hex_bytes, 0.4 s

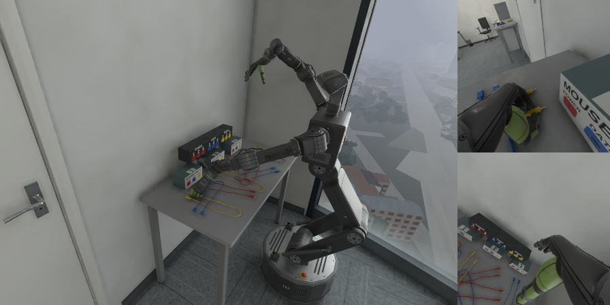R 171 262 1458, 0 100 0, -87 0 50, 96, tips 15 -12 123, 21 106 124, 4 106 125, -13 107 122, -28 104 102. L -160 863 1112, -35 91 21, 52 0 85, 0, tips 18 -35 105, 19 -56 107, 6 -44 67, -10 -40 60, -21 -40 54. Base. Camera 1609, 2 46 89, 100 -5 0

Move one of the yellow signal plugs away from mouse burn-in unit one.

80080580280080080000080080080080080080080080080080080080080080080080D7E66C28127FD7CAFF07FC7F87FD7FF7FE8068017F37DE8017F37F97FA7EC7F1800800800
